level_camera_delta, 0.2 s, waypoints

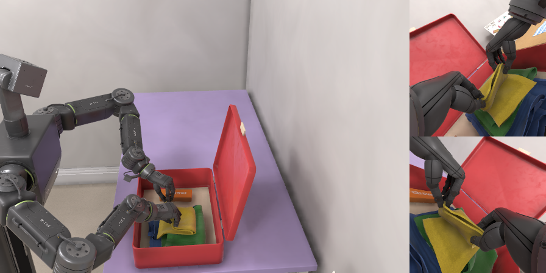R -111 994 1118, 23 94 25, 86 -32 41, 2, tips 13 34 103, 17 49 106, 3 48 105, -11 41 102, -23 43 92. L -132 987 1215, 26 94 -23, -89 32 32, 0, tips 13 -32 105, 17 -44 106, 2 -40 106, -10 -39 102, -24 -40 92. Base. Camera 1097, 0 51 86, 100 0 0

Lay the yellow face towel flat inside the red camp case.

R490511500500500500498t502519491i500485494m501493497r500501500l500501500 L490512500500500500500t503475488i499516493m502508496r500499500 B500500500
